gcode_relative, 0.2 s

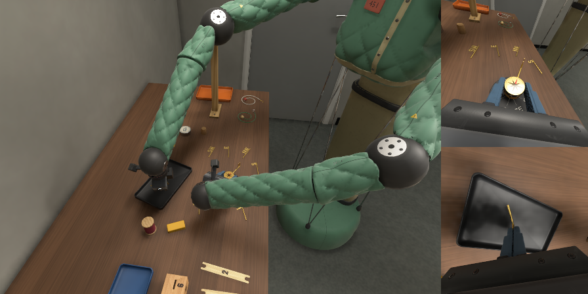R 943 -159 36, -15 -31 -94, -39 -86 34, 1. L 722 -46 49, -74 -46 -49, -53 85 0, 40. Camera 1082 464 804, -39 -61 -69, -85 53 0

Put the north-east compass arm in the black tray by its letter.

T1 G91 G1 X0.2 Y0.5 Z-8.8 A-0.1 B-0.1 C0.0 S0.0
T2 G91 G1 X0.0 Y-0.1 Z0.0 A0.0 B0.0 C0.0 S29.7
